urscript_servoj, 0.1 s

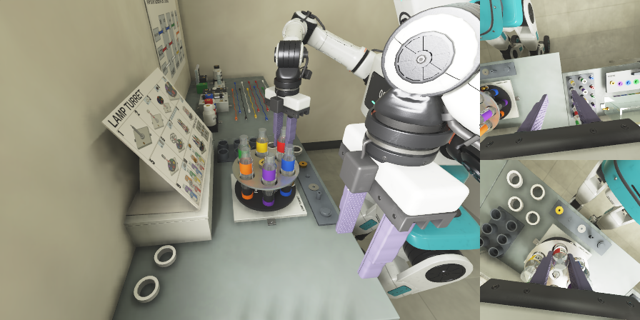R joints 118 19 -100 103 -65 84 -138, 383 -32 169, 0 0 -100, -62 78 0, 37. L joints 136 79 -101 118 -65 115 -127, 314 368 246, 0 0 -100, -16 99 0, 60. Torso joints 290. Base. Camera 452 576 547, 9 -81 -58, -100 -7 -5
servoj([2.0536, 0.3309, -1.7432, 1.8050, -1.1302, 1.4690, -2.4021]) # right
rq_move(182) # right
servoj([2.3663, 1.3723, -1.7577, 2.0604, -1.1338, 2.0119, -2.2136]) # left
rq_move(135) # left
set_torso([0.290])
set_base([0.000, 0.000, 0.0000])

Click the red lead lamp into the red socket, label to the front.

servoj([2.0416, 0.3312, -1.7506, 1.8131, -1.1442, 1.4570, -2.3961]) # right
rq_move(252) # right
